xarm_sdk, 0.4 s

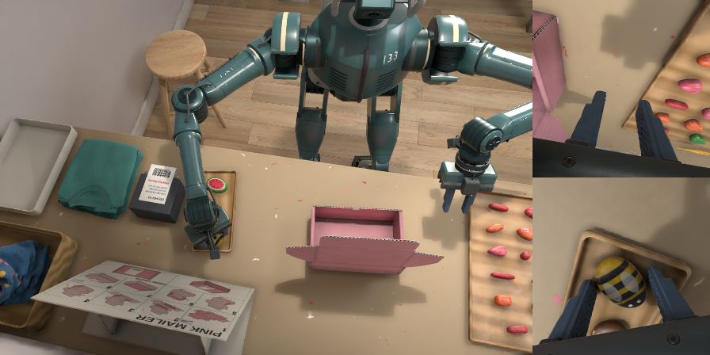R 556 -377 18, -3 -3 -100, 61 -80 1, 56. L 471 232 142, 41 1 -91, 1 100 1, 33. Base. Camera 892 -121 1114, -43 -11 -90, -10 99 -7
right.set_servo_cartesian([555.8, -377.3, 18.0, 179.7, 2.4, 37.3])
right.set_gripper_position(436)
left.set_servo_cartesian([471.5, 231.9, 142.0, 179.2, 24.5, 179.3])
left.set_gripper_position(259)
base.move(0.0, 0.0, 0.0)

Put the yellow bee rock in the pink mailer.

right.set_servo_cartesian([555.8, -377.4, 18.6, 179.7, 2.4, 37.8])
right.set_gripper_position(227)
left.set_servo_cartesian([471.3, 231.9, 142.0, 179.2, 24.5, 179.3])
base.move(0.0, 0.1, 0.0)
